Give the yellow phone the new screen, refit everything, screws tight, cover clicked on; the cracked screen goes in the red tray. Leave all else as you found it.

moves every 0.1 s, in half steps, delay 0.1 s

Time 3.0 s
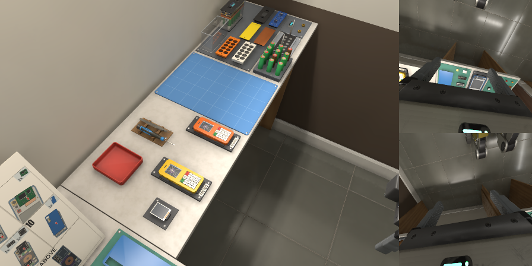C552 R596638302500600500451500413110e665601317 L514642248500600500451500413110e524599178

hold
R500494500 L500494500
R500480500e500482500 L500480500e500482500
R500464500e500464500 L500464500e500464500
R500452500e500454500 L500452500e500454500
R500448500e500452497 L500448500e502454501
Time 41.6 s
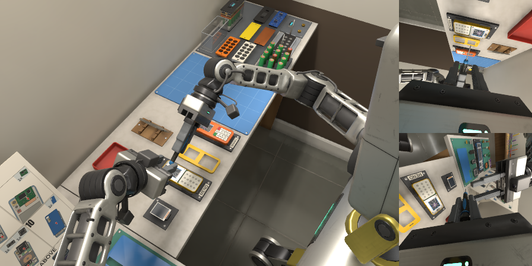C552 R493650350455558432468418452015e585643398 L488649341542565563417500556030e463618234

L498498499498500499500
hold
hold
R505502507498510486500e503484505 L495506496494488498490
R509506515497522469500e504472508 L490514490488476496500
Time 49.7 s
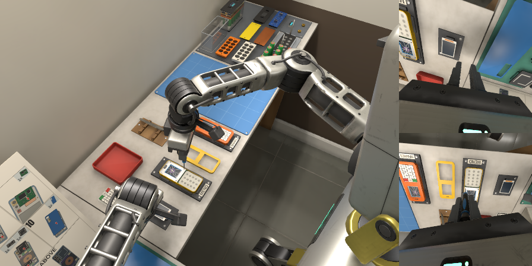C552 R497665358500600500498500400016e562617388 L473677317489598518453511413020e465605238

R500512500501472498500
hold
R502512501498498499500
hold
hold
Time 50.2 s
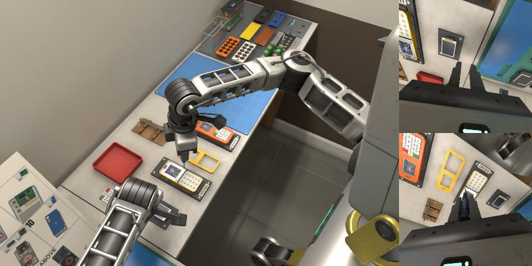C552 R497665358500600500520500402015e562617388 L473677317489598518453511413020e465605238

R500502500
R500494500501508498500
R500492500500548500500
R500494500500594500500e503486500
R500498500500616500500
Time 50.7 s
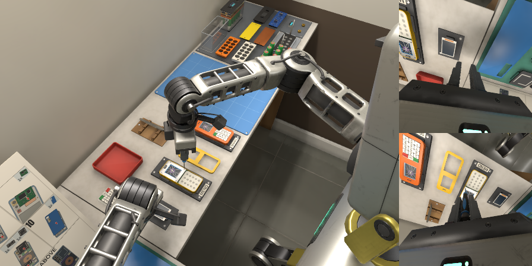C552 R497664358500600500496500400015e562616387 L473677317489598518453511413020e465606238

R500500500500618500500
R500500500500618500500
R499500502500620500500
R499500502499620502500
R500500500499620502500
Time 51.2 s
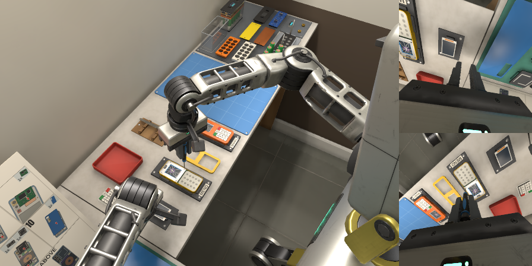C552 R497664358500600500405500468015e563614387 L472677317489598518453511413020e465605238

R500500500500620500500
R500500500500620500500
R500500500500620500500e501486498
R500500500500620500500
R500500500500620500500
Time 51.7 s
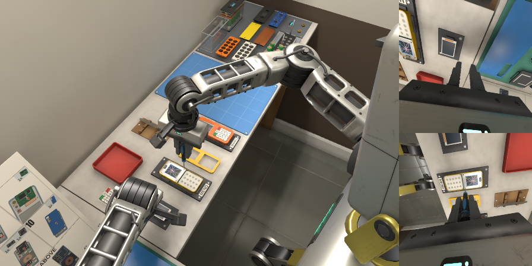C552 R497664358500600500421500562015e563612387 L472677317489598518453511413020e465605238

R499500502500620500500
R500500500500620500500
R500500500500620500500
R502500501500620500500
R502500501500620500500e502484497
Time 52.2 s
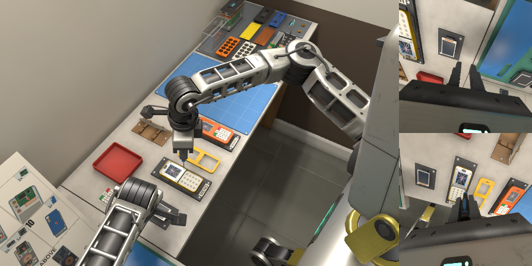C552 R497664358500600500520500598015e563610387 L472677317489598518453511413020e465605238

R500500500500620500500
R501500498500620500500
R500500500500620500500
R500500500500620500500
R500500500500620500500
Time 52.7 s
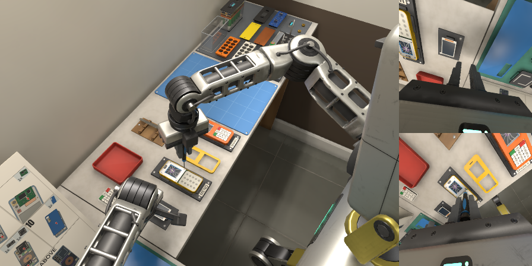C552 R497664358500600500596500527015e564606386 L473677317489598518453511413020e465606238

R501500498500618500500
R501500498500618500500
R500500500500612500500
R500500500500572500500
hold
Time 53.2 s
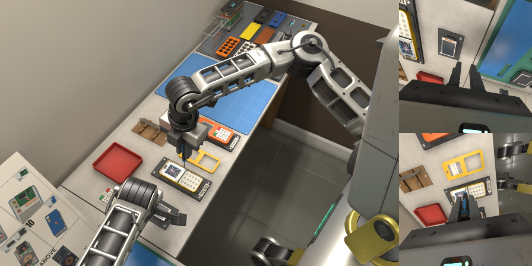C552 R497664358500600500572500431015e564603385 L472677317489598518453511413020e465606238

R500500500500504500500
hold
hold
R498502499
R500504497
R501508498
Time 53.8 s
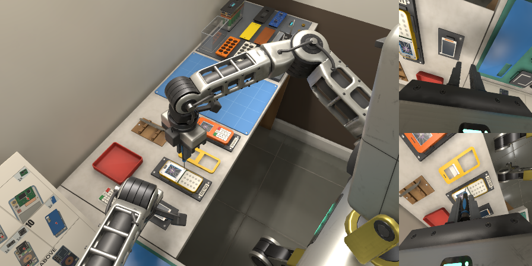C552 R497665358500600500569500427015e564603384 L472677317489598518453511413020e465606238

R500508500500492500500e500498500
R499506502500452500500e499504502
R499506502500408500500
R500506503500384500500
R499506502500380500500
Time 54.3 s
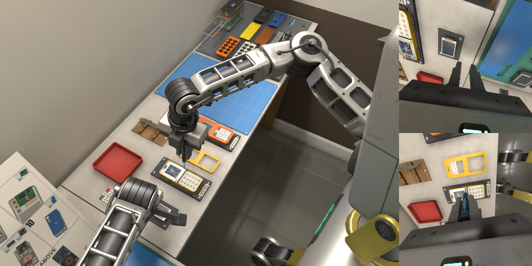C552 R497665358500600500597500474015e563604385 L473677317489598518453511413020e465605238

R499506502500380500500
R499506502500378500500
R499506502500378500500
R499506502499380502500
R499506502499380502500
